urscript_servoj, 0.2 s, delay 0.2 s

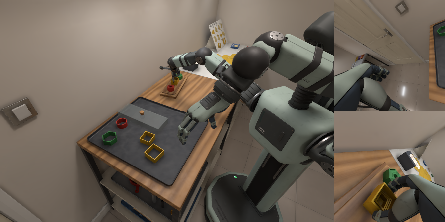R joints 136 43 -49 66 31 -40 47, 240 -765 919, -1 1 -100, -65 -76 0, 48, tips 13 9 105, 20 69 105, 5 69 105, -9 36 47. L joints 156 -1 55 62 73 -42 -30, 519 40 1224, 0 0 -100, -100 0 0, 81, tips 13 10 103, 18 -89 104, 3 -89 105, -11 -90 102. Torso joints 652. Base. Camera 706 310 1547, -27 -73 -63, -94 35 0
servoj([2.3817, 0.7487, -0.8628, 1.1467, 0.5343, -0.6976, 0.8248]) # right
rq_move(104) # right
set_thumb([0.013, 0.009, 0.105]) # right
set_index([0.020, 0.069, 0.105]) # right
set_middle([0.005, 0.069, 0.105]) # right
set_ring([-0.009, 0.036, 0.047]) # right
servoj([2.7184, -0.0219, 0.9584, 1.0764, 1.2665, -0.7291, -0.5172]) # left
rq_move(0) # left
set_thumb([0.013, 0.010, 0.103]) # left
set_index([0.018, -0.089, 0.104]) # left
set_middle([0.003, -0.089, 0.105]) # left
set_ring([-0.011, -0.090, 0.102]) # left
set_torso([0.652])
set_base([0.000, 0.000, 0.0000])

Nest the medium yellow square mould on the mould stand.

servoj([2.3633, 0.7623, -0.8446, 1.1464, 0.5322, -0.6796, 0.8362]) # right
rq_move(151) # right
set_thumb([0.014, 0.020, 0.103]) # right
set_index([0.020, 0.064, 0.106]) # right
set_middle([0.005, 0.063, 0.104]) # right
set_base([0.000, 0.000, 0.0003])
